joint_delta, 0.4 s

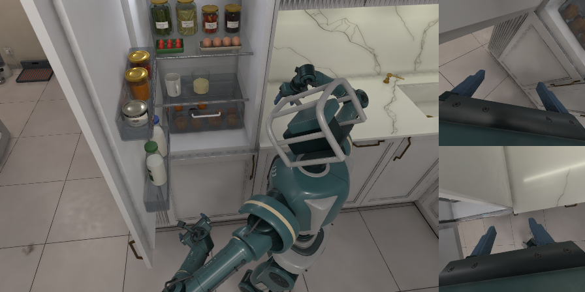R joints 138 92 -98 133 -84 108 84, 319 -381 346, 38 -12 -92, -66 -73 -18, 70. L joints 78 80 -128 134 -10 -32 -73, 358 234 41, 64 -35 -68, -19 -93 31, 110. Torso joints 485. Camera -93 624 1145, 43 -54 -72, -78 -62 0

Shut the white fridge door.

R526524541474557542461500 L500695508402432793439500
